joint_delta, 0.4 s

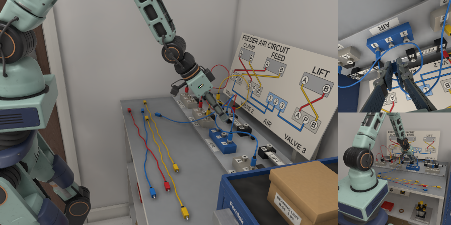R joints 9 38 3 112 22 -9 -22, 650 -75 128, 60 -10 -79, 14 99 -1, 12. Torso joints 401. Base. Camera 272 -794 504, 23 87 -43, 97 -25 2

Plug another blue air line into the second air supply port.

R507536508478492486502488 B500500500
